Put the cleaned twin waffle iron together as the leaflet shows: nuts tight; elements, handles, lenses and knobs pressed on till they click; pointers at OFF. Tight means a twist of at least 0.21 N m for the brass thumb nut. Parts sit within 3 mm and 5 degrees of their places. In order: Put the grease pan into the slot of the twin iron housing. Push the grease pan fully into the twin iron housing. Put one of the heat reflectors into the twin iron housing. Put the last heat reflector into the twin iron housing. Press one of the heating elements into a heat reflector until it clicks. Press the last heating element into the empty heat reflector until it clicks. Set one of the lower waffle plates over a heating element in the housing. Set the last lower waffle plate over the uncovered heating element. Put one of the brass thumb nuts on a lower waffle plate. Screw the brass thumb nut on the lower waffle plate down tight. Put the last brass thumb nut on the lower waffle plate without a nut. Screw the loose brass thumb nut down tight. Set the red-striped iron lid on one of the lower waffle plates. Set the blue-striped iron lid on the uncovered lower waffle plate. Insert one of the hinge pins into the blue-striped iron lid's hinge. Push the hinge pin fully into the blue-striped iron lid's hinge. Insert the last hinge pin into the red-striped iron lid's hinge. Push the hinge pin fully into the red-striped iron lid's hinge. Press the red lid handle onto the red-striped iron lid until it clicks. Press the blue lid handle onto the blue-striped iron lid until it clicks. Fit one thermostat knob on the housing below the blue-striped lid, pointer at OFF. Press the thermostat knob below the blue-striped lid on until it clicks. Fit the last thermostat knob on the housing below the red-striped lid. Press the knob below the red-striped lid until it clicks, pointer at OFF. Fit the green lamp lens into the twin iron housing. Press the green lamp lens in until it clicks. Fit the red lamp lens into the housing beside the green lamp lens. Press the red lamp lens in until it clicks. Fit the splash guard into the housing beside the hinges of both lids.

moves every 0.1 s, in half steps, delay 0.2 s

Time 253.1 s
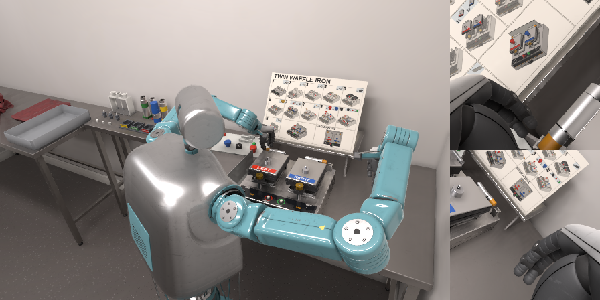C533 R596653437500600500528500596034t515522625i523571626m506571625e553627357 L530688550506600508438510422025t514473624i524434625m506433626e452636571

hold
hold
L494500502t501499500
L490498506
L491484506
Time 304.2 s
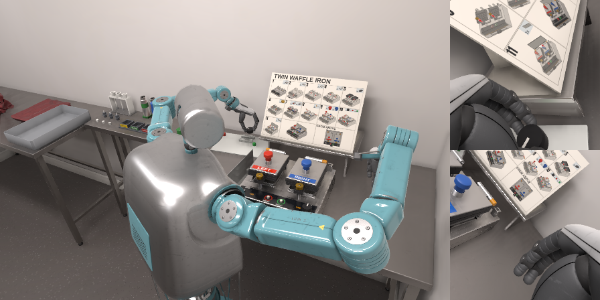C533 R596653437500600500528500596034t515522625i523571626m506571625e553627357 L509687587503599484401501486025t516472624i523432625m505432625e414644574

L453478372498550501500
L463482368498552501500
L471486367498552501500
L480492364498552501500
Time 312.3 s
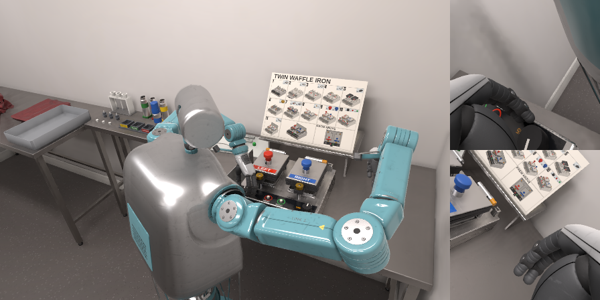C533 R595653437500600500528500596034t515522625i523571626m506571625e553627357 L500699493490599494441499581047t515482624i524424626m508416626e447645573

L500496500507488491500
hold
hold
L497502499
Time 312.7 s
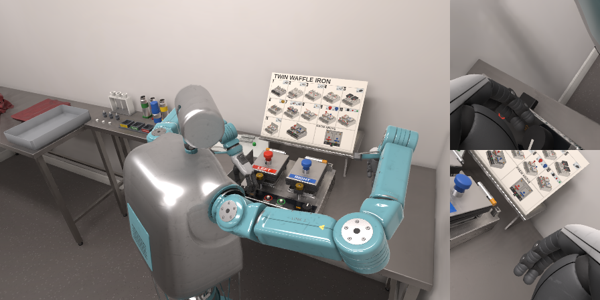C533 R596653437500600500528500596034t515522625i523571626m506571625e553627357 L500698493499600499433500574043t515482624i524424626m506424626e447644573

L497506499502500499500
L497512497t500498500i500503500m500504500
Lt500492500i500506500m500506500
L500504500t500496500
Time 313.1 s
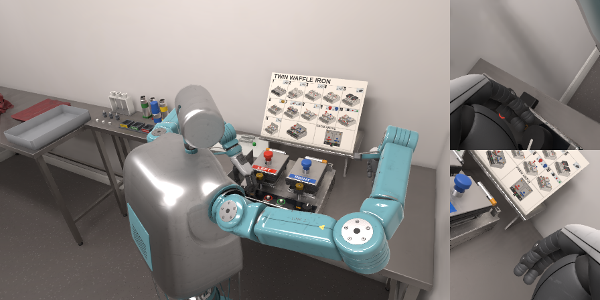C533 R596653437500600500528500596034t515522625i523571626m506571625e553627357 L500698493499600500433499574043t515482624i524424626m506424626e447645573

L500502500t500496500i500506500m500506500
L500502500499502498500t500496500i500505500
L500500500499512498500
L500500500500524500500t500498499i500502499m500502499
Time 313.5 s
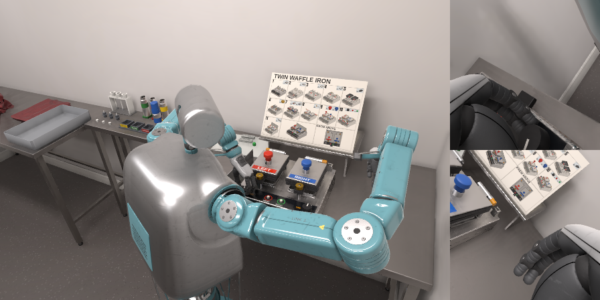C533 R596653437500600500528500596034t515522625i523571626m506571625e553627357 L500700493499600500433499574031t515477624i524431626m506431626e447646573

L500500500500528500500t500494498i499504499m500505498
L500500500500528500500t501489497i499506498m500507497
L500500500500528500500t501488497e511492496
L500500500500526500500t501488498i499506499m500507498
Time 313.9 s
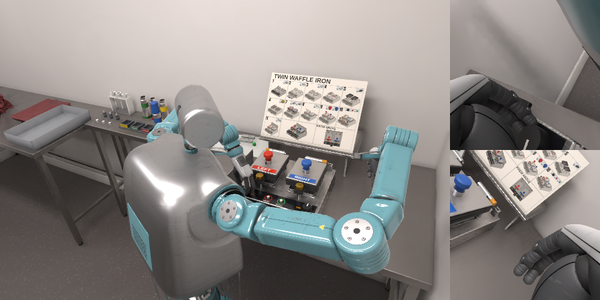C533 R596653437500600500528500596034t515522625i523571626m506571625e553627357 L499700493500600500446500584028t515475624i524433625m506432625e447645573

L500500500500516500500
L500500500500506500500
Lt501488497
hold
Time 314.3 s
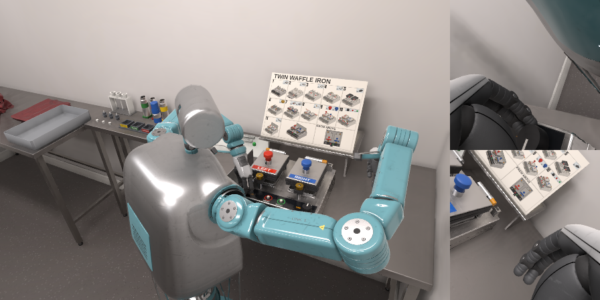C533 R596653437500600500528500596034t515522625i523571626m506571625e553627357 L500700493500600500459500591026t515475624i524434625m507433625e449644572

hold
L500502500
L500504500t500491498i500504499m500505499
Lt500497500i500501500m500502500
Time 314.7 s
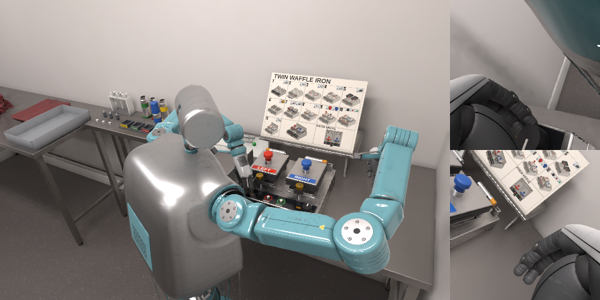C533 R596653437500600500528500596034t515522625i523571626m506571625e553627357 L500700493500600500459500591026t516474624i524434625m507433625e449645572

Lt500501500i500499500m500499500
Lt500501500i500498500
Lt500502500i500498500m500498500
Lt500502500i500497500m500497500
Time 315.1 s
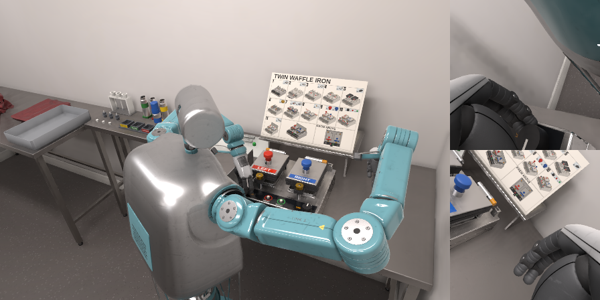C533 R596653437500600500528500596034t515522625i523571626m506571625e553627357 L500700493500600500459500591029t515476624i524433626m507432626e449645572

Lt500505500i500494500m500494500
Lt500504500
hold
Lt500501500
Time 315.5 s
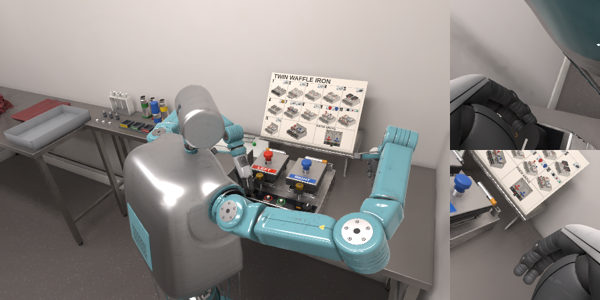C533 R596653437500600500528500596034t515522625i523571626m506571625e553627357 L500700493500600500459500591036t515479624i524428626m507427626e449645572

L500498500
L500482500
L499466498
L504468490
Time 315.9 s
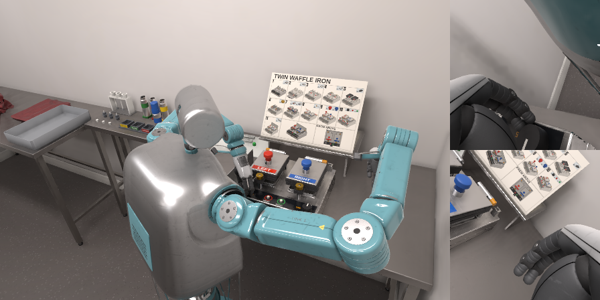C533 R596653437500600500528500596034t515522625i523571626m506571625e553627357 L500699493500600500459500591040t515481624i524426626m507425626e449644572

L511480478
L516492470
L516500470
L510502481
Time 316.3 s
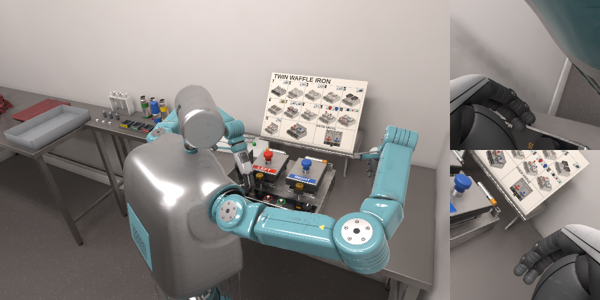C533 R596653437500600500528500596034t515522625i523571626m506571625e553627357 L501694489500600500459500591040t515481624i524426626m507425626e454641571

L502502493
hold
hold
hold
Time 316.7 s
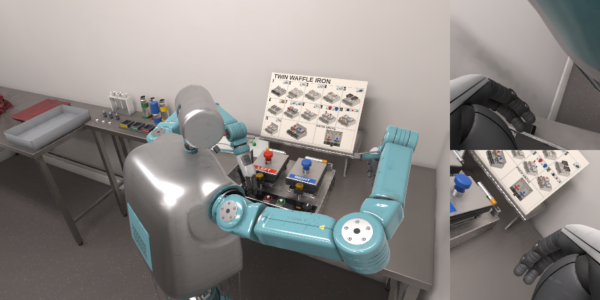C533 R596653437500600500528500596034t515522625i523571626m506571625e553627357 L502694486500600500459500591040t515481624i524426626m507425626e457641569

L503504501
L503508503
L501510502
L500510500
L500510500
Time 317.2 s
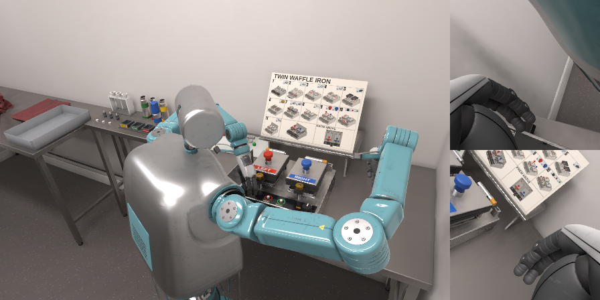C533 R596653437500600500528500596034t515522625i523571626m506571625e553627357 L503695486500600500459500591040t515481624i524426626m507425626e457642570

L500514500500502500500
L500518500
L498522501
L499526503
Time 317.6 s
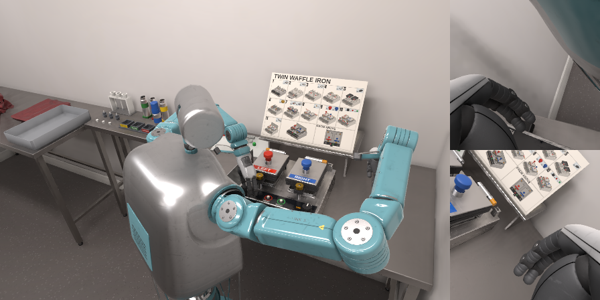C533 R595653437500600500528500596034t515522625i523571626m506571625e553627357 L503696486500600501460499592041t515482624i524426626m507425626e457642569

L499528503t500498501
L498530501e496514501
L501500502498500501500t499498501e496502501
Lt499497501
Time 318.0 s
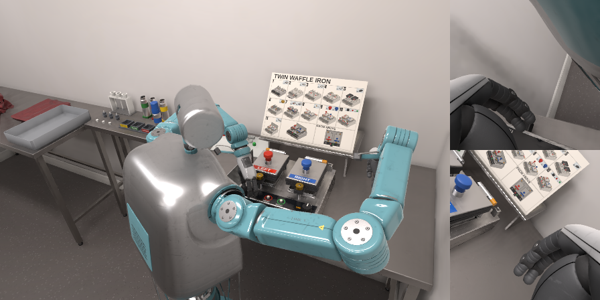C533 R595653437500600500528500596034t515522625i523571626m506571625e553627357 L503696486500600502460498592042t516482624i524426626m507425626e458642569

hold
L497504499497500497500t500499500
R500500500 Lt500500499
hold
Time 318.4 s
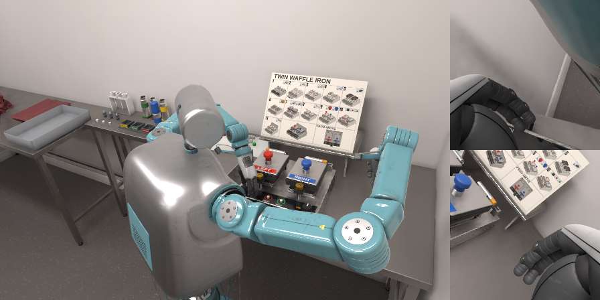C533 R595653437500600500528500596034t515522625i523571626m506571625e553626357 L503696487499600502460498592040t515480625i524426626m507425626e457642569

L498500501497500499500t501500500
L497490499
L497478503
L496464510498498501500
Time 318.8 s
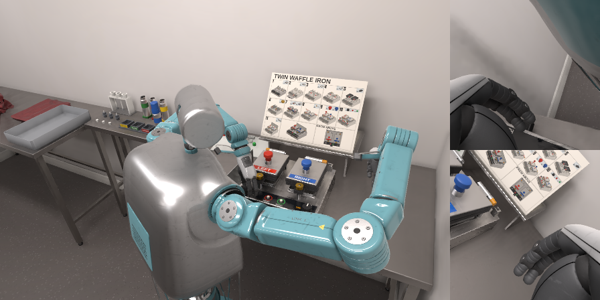C533 R596653437500600500528500596034t515522625i523571626m506571625e553626357 L503696486500600501460499592040t515481624i524426626m507425626e457642569

L485460534498494501500
L472466571500486500500
L462480605500478500500t500495500i500506500m500506500
L461494623500476500500
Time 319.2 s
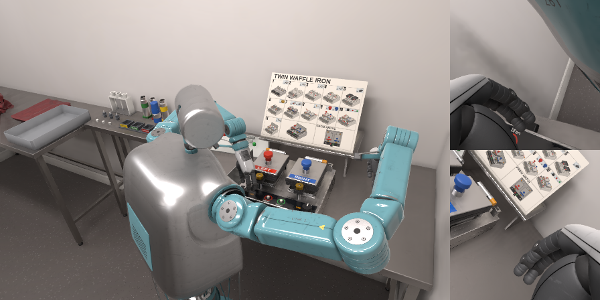C533 R596653437500600500528500596034t515522625i523571626m506571625e553626357 L501689492500600500457500590040t515481625i524426626m507425626e446640573

L466504630500474500500t500495500i500506500m500506500
L473512633501474502500i500502499m500502499
L482516634501474502500t500493499i499503499m500503499
L491520635500472500500t500499500i500501500m500501500
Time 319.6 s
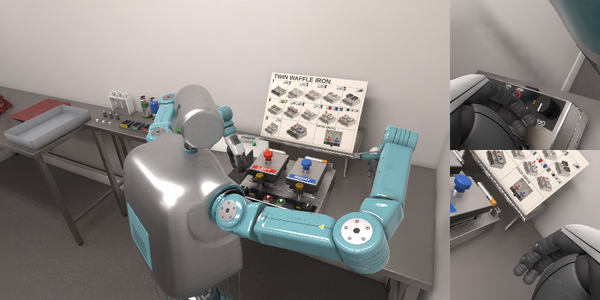C533 R596653437500600500528500596034t515522625i523571626m506571625e553626357 L493688518501600499441501580029t515476625i524432626m507431626e416643575

L500524636500472500500t500496499i500503500m500503500
L510526634501472502500t500502500i500499500m500500501
L520526632503472501500t500501500i500499500e498498501
L530528630502472499500m500499500
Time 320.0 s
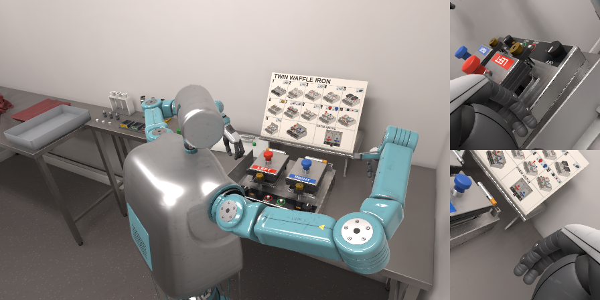C533 R595653437500600500528500596034t515522625i523571626m506571625e553626357 L492692547501600499426502567023t515472624i524434625m507434625e405646572

L538528629502472499500
L548532625502472499500
L557532622502472499500
L564534619502474499500
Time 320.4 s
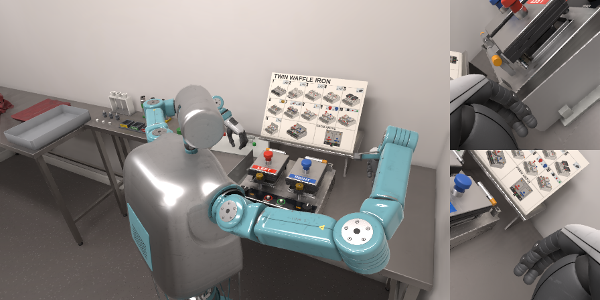C533 R596653437500600500528500596034t515522625i523571626m506571625e553627357 L498698575501600499413501550025t515473624i524433625m507433625e412647574

L567534609502476499500e597512507
L566532594502478499500e604512502
L557524572502482499500
L539520545503488501500
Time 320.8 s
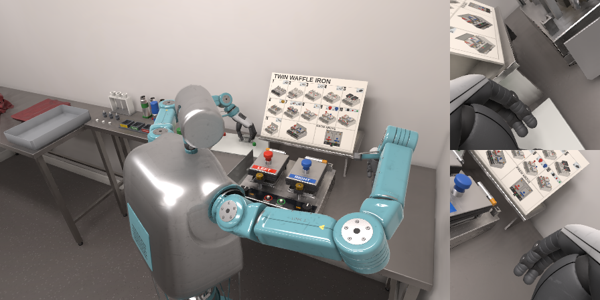C533 R596653437500600500528500596034t515522625i523571626m506571625e553626357 L511705600501600498406502533025t515473624i524433625m507433625e431650575

L523512521
L511504506
hold
hold
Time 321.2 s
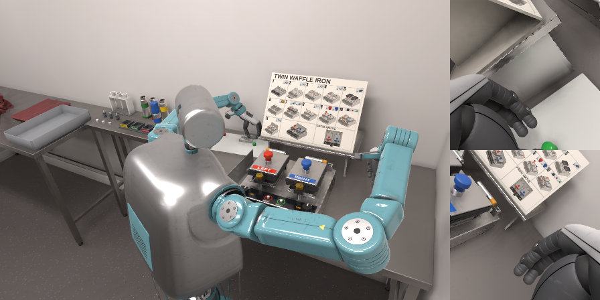C533 R596653437500600500528500596034t515522625i523571626m506571625e553627357 L518709609501600499403501526025t515473624i524433625m507433625e441652574

hold
hold
L503516501
L505532502501498502500
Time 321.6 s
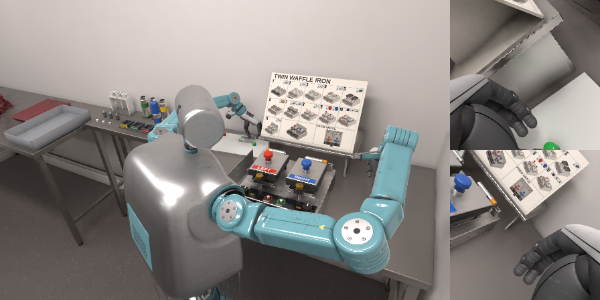C533 R596653437500600500528500596034t515522625i523571626m506571625e553627357 L518709609501600499403501526025t515473624i524433625m507433625e441652574

L504538500
L503536501
L500532500
L500526500t500498500i500502500m500503500
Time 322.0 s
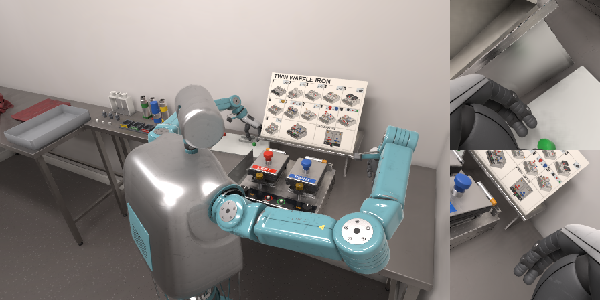C533 R596653437500600500528500596034t515522625i523571626m506571625e553627357 L519715609500600500403500525025t515473624i524433625m507433625e444655573

L500516500t500495500i500504500m500505500
L500508500
Lt500496500i500504500m500505500
Lt500496500i500504500m500505500
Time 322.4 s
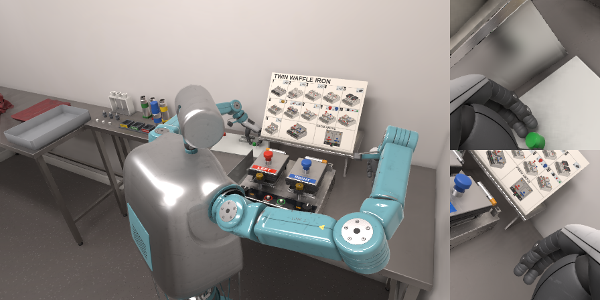C533 R596653437500600500528500596034t515522625i523571626m506571625e553627357 L519720609500600500403500525020t515471624i524435625m507436625e445657572

Li500504500m500505500
Lt500501500i500504500m500502500
L500496500t500499499i500501500
L497480497t500494498i499501499m499503498
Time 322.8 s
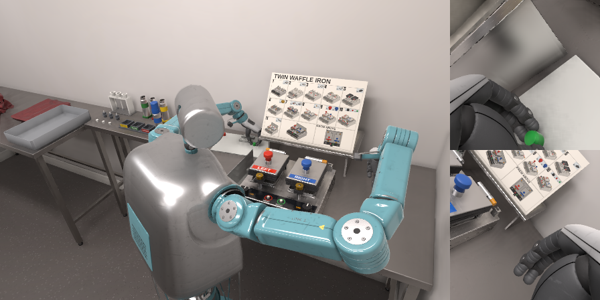C533 R596653437500600500528500596034t515522625i523571626m506571625e553627357 L519720609500600500403500525013t515468625i524439625m507441626e445657572

L493460492t501489497i499502499m499504498
L477442470500502500500t501488497i499504499m499505498e439460514
L460432443500504500500t500490498
L447432420500504500500i499505498
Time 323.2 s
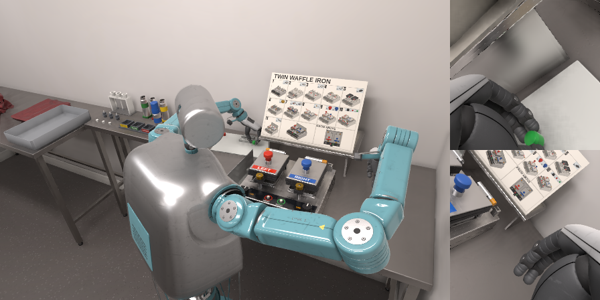C533 R596653437500600500528500596034t515522625i523571626m506571625e553626357 L518714607500600500403500525011t516467624i523439625m506442625e438652574

L439438406500504500500t500492498
L441444394498506501500
L445450388498506501500
L452454386498506501500
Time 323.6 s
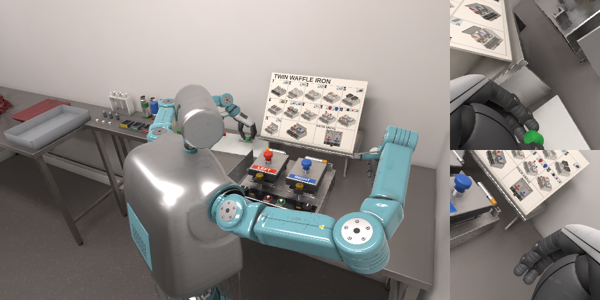C533 R596653437500600500528500596034t515522625i523571626m506571625e553626357 L506700590500600501404500528011t515466624i523439625m506442625e415646575

L457456381497508499500
L466460378498508501500
L478462373498508501500
L490466371498508501500
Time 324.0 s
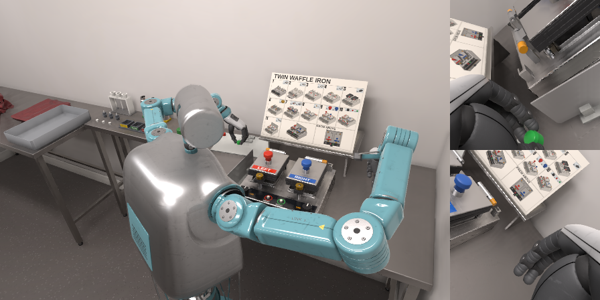C533 R596653437500600500528500596034t515522625i523571626m506571625e553626357 L496690565501600501406500533011t515466624i523439625m506442625e402644571

L500468371498508501500e528482510
L514474372498508501500
L525478374498508501500
L539482375498506501500
